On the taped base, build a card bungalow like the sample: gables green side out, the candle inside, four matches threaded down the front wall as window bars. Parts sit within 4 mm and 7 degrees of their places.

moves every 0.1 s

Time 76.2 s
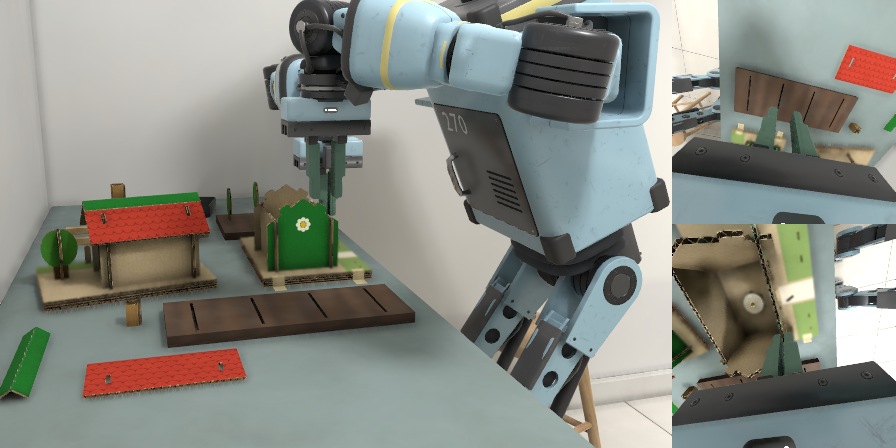C514 R499568539500600499596501529011e475517613 L497547476500600500404500472020e560505432

hold
hold
hold
hold
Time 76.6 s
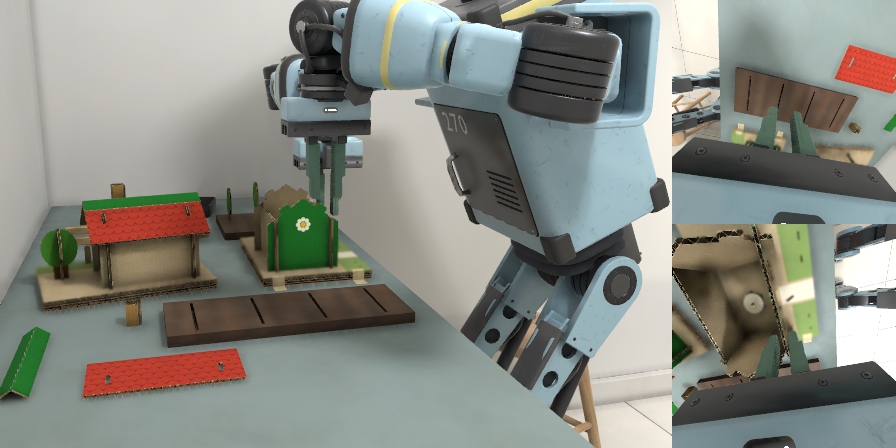C514 R499568539500600499596501529014e475517613 L497547476500600500404500472020e560505432

hold
R500492500
R500483502
R499479511
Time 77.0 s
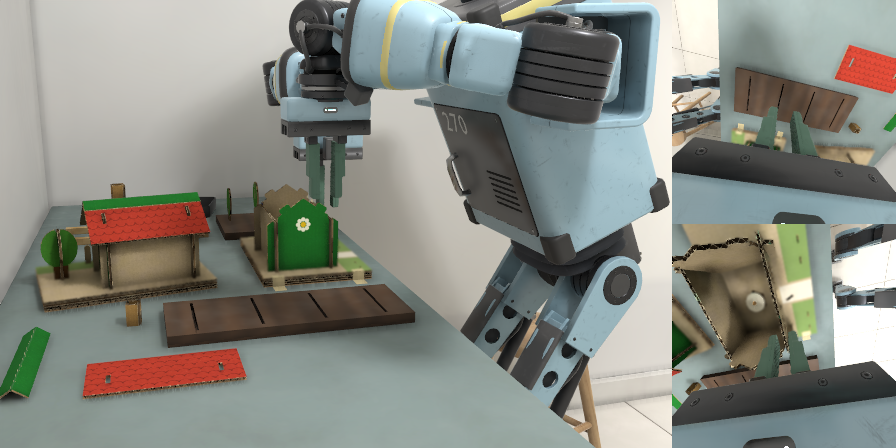C514 R499564540500600499596501529014e475515613 L497547476500600500404500472020e560505432

R497481524
R494488539e495492540
R493497551e497496552
R493504557e501501559
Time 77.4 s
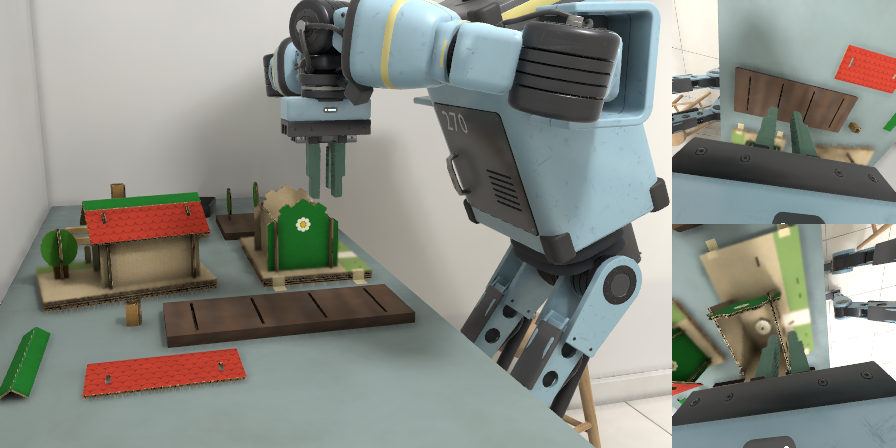C514 R496560558499600499596501529014e473512629 L497547476500600500404500472020e560505432

R494508557
R493509556
R493511556
R493512556
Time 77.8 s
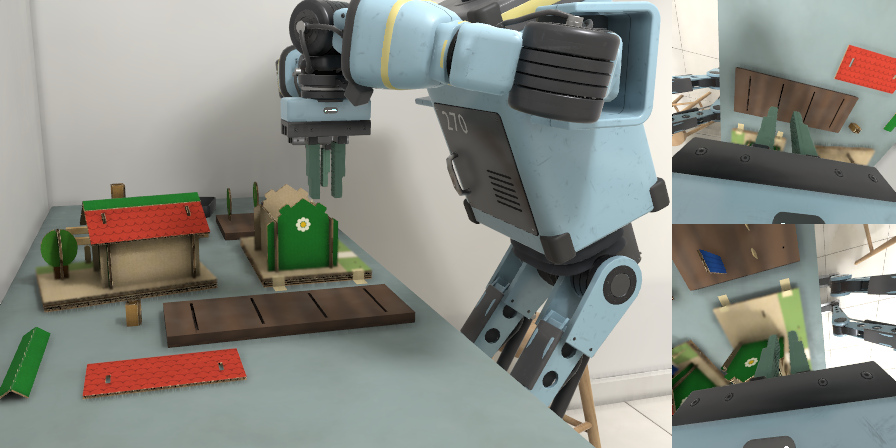C514 R492564582499600499596501529014e478514656 L497547476500600500404500472020e560505432

R493513556
R493513556500500500500
R493513554
R494514549
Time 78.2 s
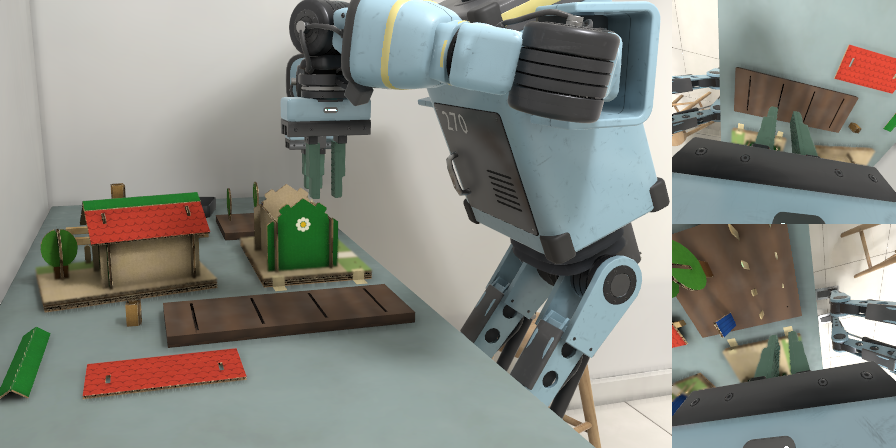C514 R489570606499600499596502529014e492515681 L497547476500600500404500472020e560505432

R495515542
R496516532
R497518522
R498516511
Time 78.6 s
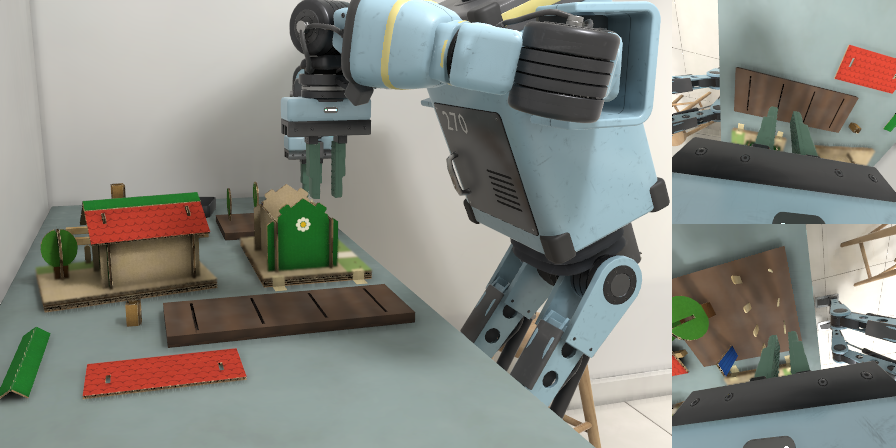C514 R487577618499600499596502529014e504514694 L498547476500600500404500472020e560505432

R499513504
R500508500e498499498
R500504500
hold
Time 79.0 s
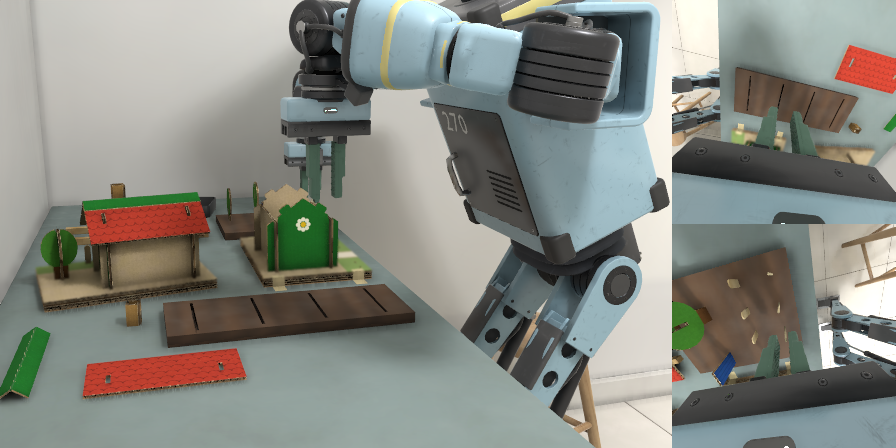C514 R487580618499600499596502529014e504514694 L497547476500600500404500472020e560505432

R500501500
hold
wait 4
R501500499
R502500499500500500486
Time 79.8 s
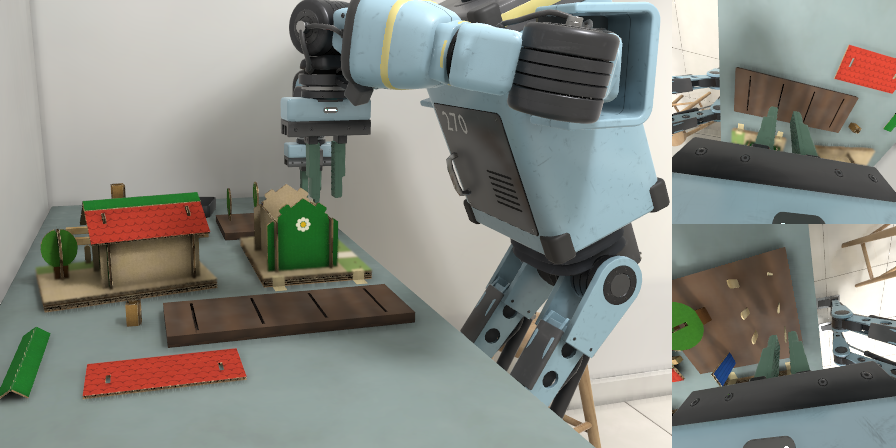C514 R487580618499600499596502529014e504514694 L497547476500600500404500472020e560505432

hold
hold
hold
hold
hold
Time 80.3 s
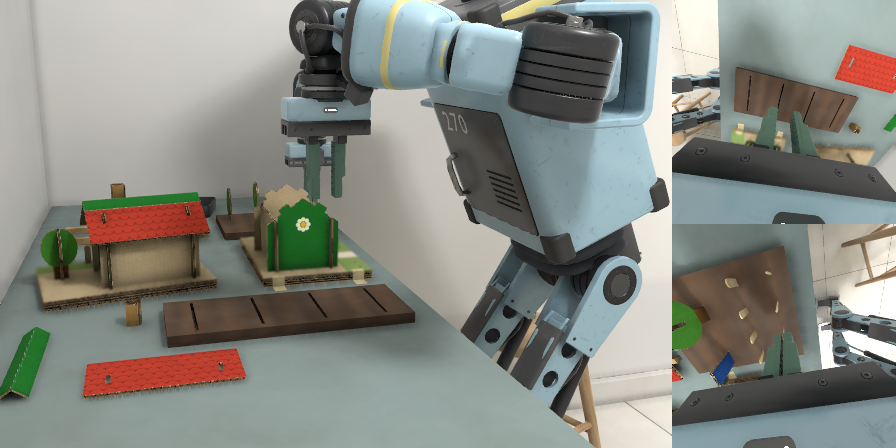C514 R487580618499600499596502529001e504514694 L497547476500600500404500472020e560505432

R500488500
R500476497
R501470483
R503472467
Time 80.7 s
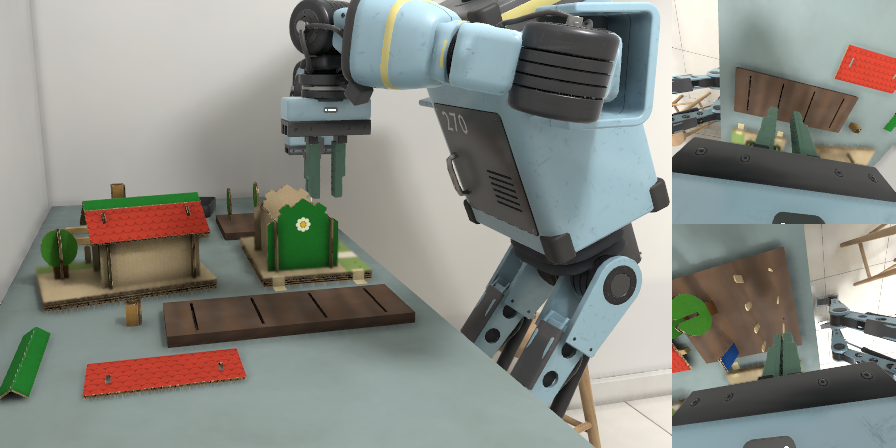C514 R488572616498600499596502529001e502513692 L498547476500600500404500472020e560505432

R505474453
R506476444e455497447
R507477440e457494440
R507478440e464493437
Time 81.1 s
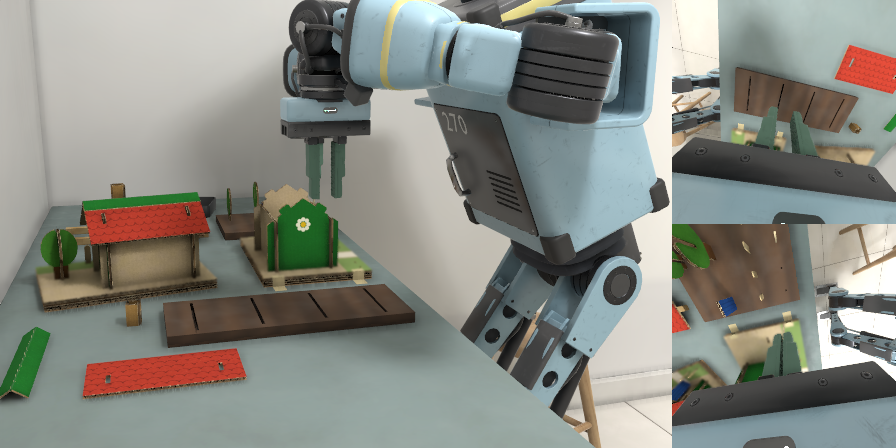C514 R491561593499600499596502529001e484511670 L497547476500600500404500472020e560505432

R507479440499500500500e471492436
R507480441e478491436
R507481439e484490434
R507483439e490489437
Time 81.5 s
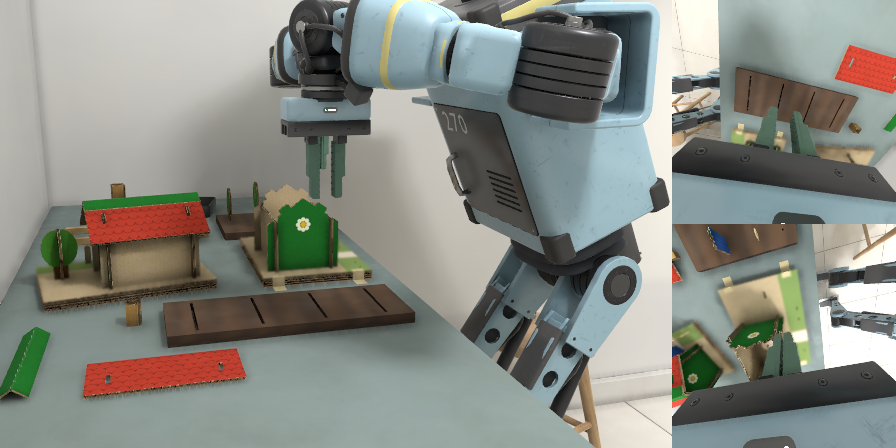C514 R494552567499600499596501529001e474507642 L497547476500600500404500472020e560505432

R507488444e495492444
R506492452499500500500e500494452
R505498460
R503504469
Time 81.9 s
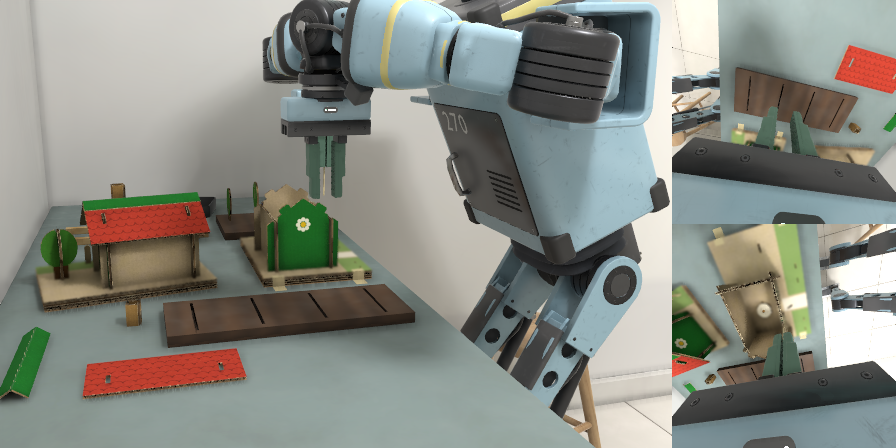C514 R497549546499600498596501529001e473504620 L497547476500600500404500472020e560505432

R502509482
R500510492
R500508498499500500500
R500505500
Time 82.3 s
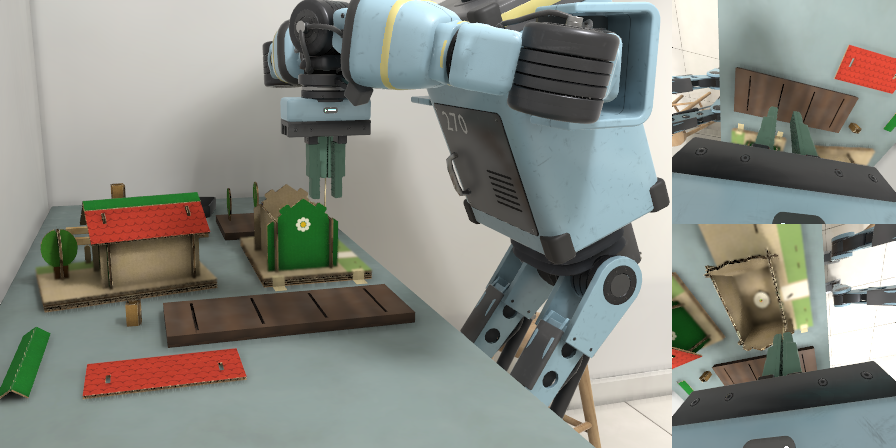C514 R498552540500600498596501529001e474507615 L497547476500600500404500472020e560505432

hold
hold
hold
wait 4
R500501500
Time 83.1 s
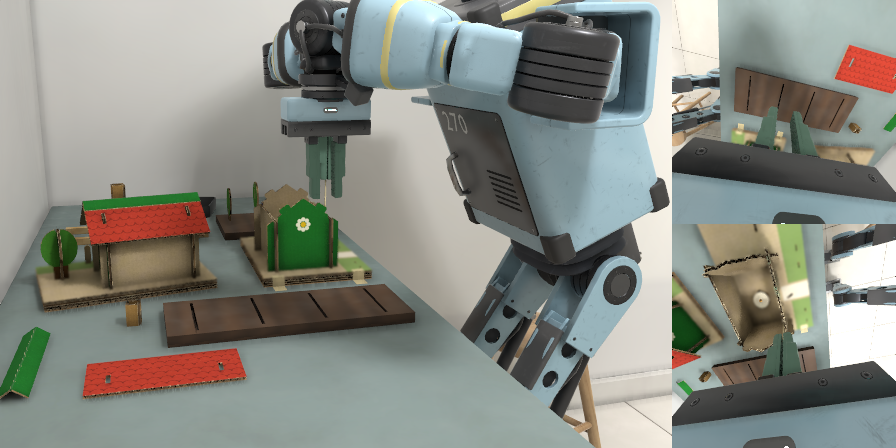C514 R498553540500600497596501529001e474507615 L497547476500600500404500472020e560505432

R500503500500500499500
R500504500
R500505500
R500506500
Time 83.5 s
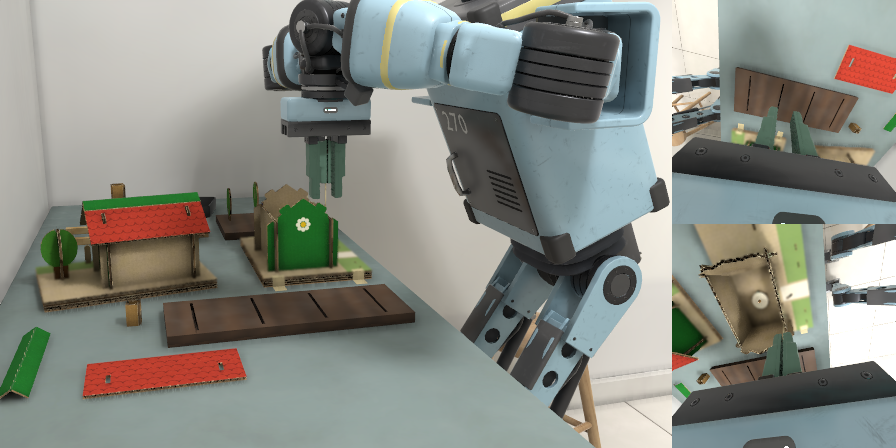C514 R498555540501600497596500529001e474508615 L497547476500600500404500472020e560505432

R500506500
R500505500
R500505501
R500506501
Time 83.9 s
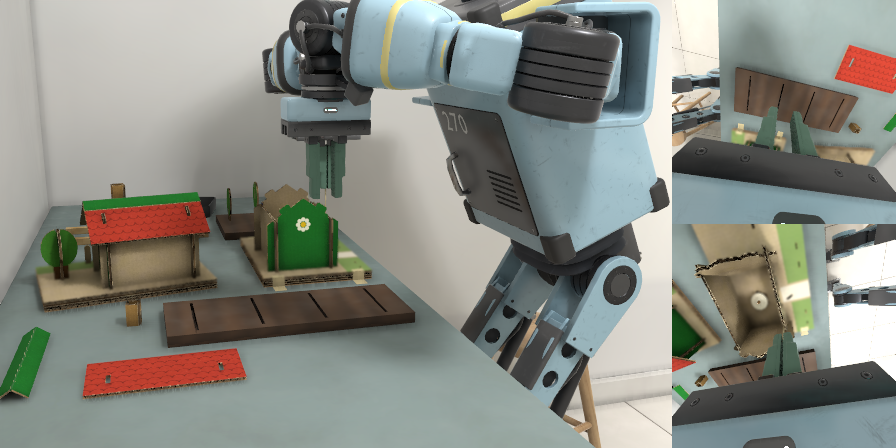C514 R498557541501600497596500529001e474509616 L497547476500600500404500472020e560505432

R500506500
R500506500
R500506500
R500506500
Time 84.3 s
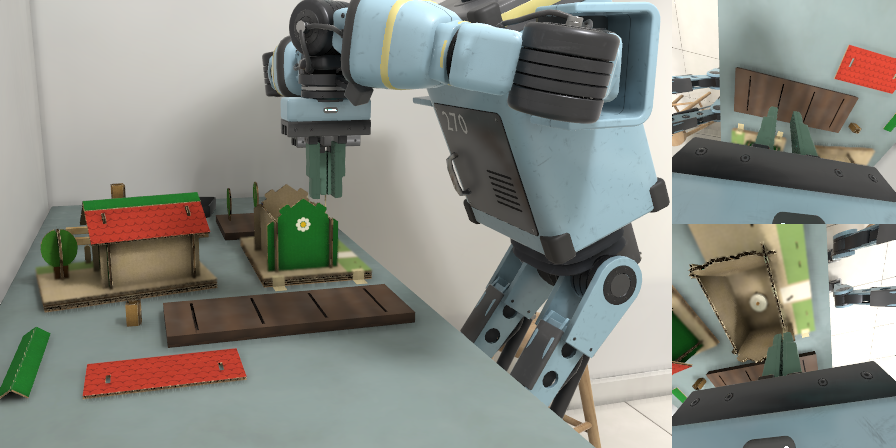C514 R498560541501600497596500529001e474511616 L497547476500600500404500472020e560505432

R500505500
R500505500
R500506500
R500506500
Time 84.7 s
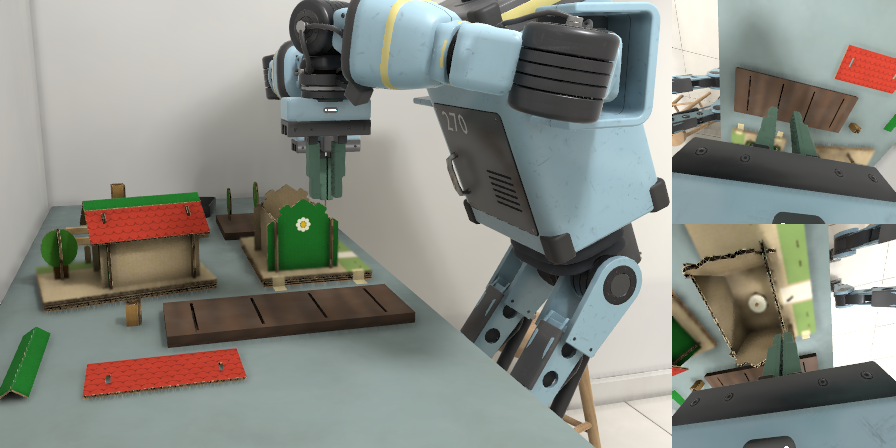C514 R498562540501600497596500529001e474512616 L497547476500600500404500472020e560505432

R500506500
R500505500
R500505500
R500506500
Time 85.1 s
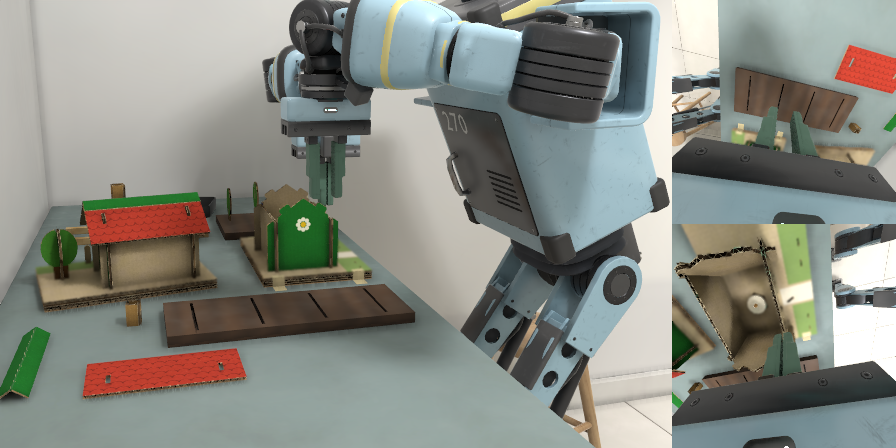C514 R498565540501600497596500529001e474514616 L497547476500600500404500472020e560505432

R500506500
R500505500
R500505500
R500506500
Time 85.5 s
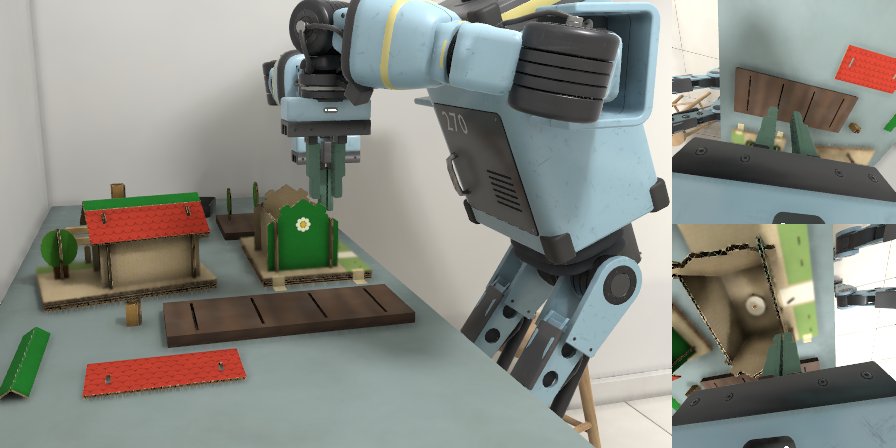C514 R498567540501600497596500529001e475515616 L497547476500600500404500472020e560505432

R500506500
R500505500
hold
hold
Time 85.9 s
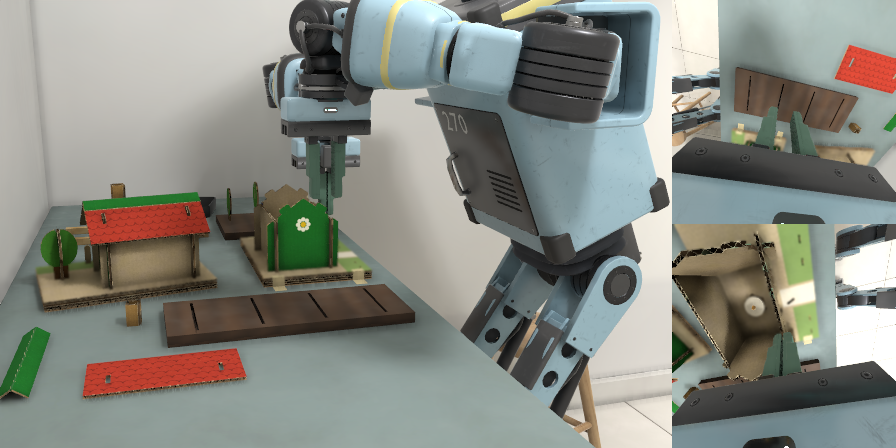C514 R498568540501600497596500529001e475516616 L497547476500600500404500472020e560505432

R500500500500500500513
hold
hold
hold
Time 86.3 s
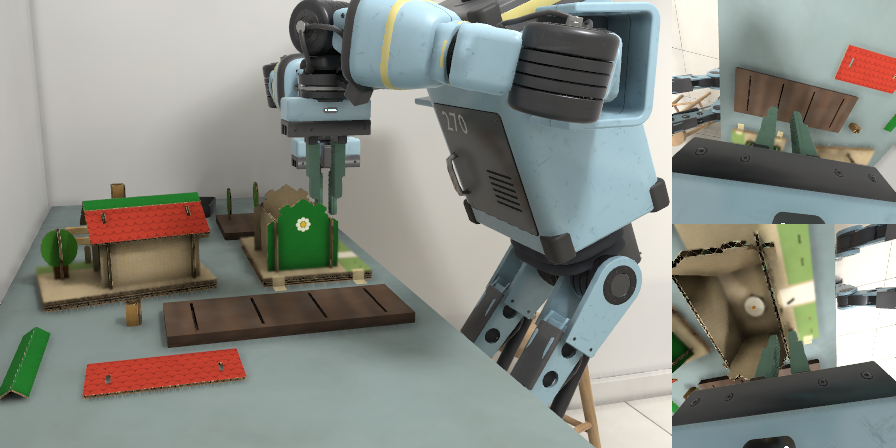C514 R498568540501600497596500529014e475516616 L497547476500600500404500472020e560505432

hold
hold
hold
hold
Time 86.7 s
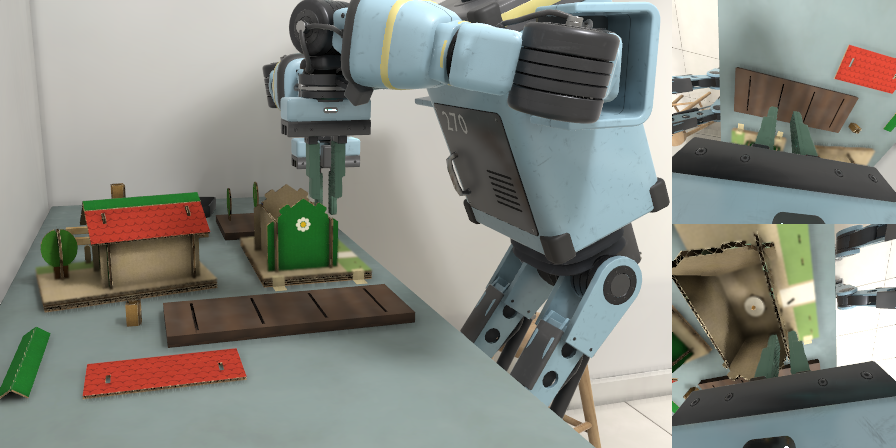C514 R498568540501600497596500529014e475516616 L497547476500600500404500472020e560505432

hold
R500492500
R500484502e498488502
R498483515
